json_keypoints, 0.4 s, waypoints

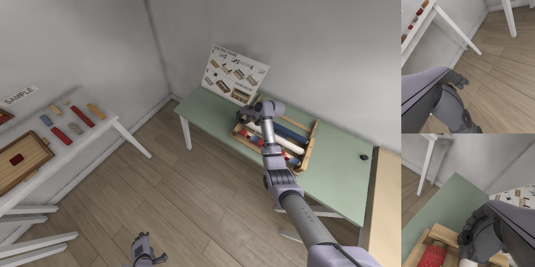R 636 -333 911, 1 -1 -100, 81 58 0, 26, tips 14 26 124, 22 67 125, 5 67 125, -12 42 56, -28 40 50. L 84 265 753, -25 5 -97, -87 -45 20, 96, tips 15 12 123, 26 -105 124, 5 -106 125, -16 -106 122, -40 -102 103. Base. Camera 224 -10 1597, 47 -7 -88, -16 -99 0
{"right": {"points": [635.7, -331.1, 1030.6, 617.8, -346.0, 910.7, 655.0, -319.4, 910.6], "thumb": [14.3, 26.4, 124.0], "index": [22.3, 67.2, 125.4], "middle": [5.0, 66.9, 124.8], "ring": [-11.7, 42.5, 56.0], "little": [-27.7, 40.1, 50.4]}, "left": {"points": [114.7, 258.7, 868.8, 33.9, 238.9, 764.7, 134.5, 291.6, 741.1], "thumb": [15.0, 12.0, 123.1], "index": [25.9, -105.4, 124.4], "middle": [5.0, -106.2, 125.3], "ring": [-16.1, -106.4, 121.7], "little": [-39.7, -102.0, 103.2]}, "base": [0.0, 0.0, 0.000]}

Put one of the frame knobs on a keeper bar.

{"right": {"points": [635.5, -330.6, 1026.4, 621.4, -334.6, 906.3, 652.2, -331.3, 906.5], "thumb": [16.0, 48.1, 117.2], "index": [21.3, 55.1, 122.2], "middle": [5.0, 56.9, 120.8], "ring": [-11.6, 42.1, 56.1], "little": [-27.5, 40.2, 50.4]}, "left": {"points": [114.8, 258.7, 868.8, 33.9, 238.8, 764.7, 134.5, 291.5, 741.1]}, "base": [-0.1, -0.2, 0.000]}
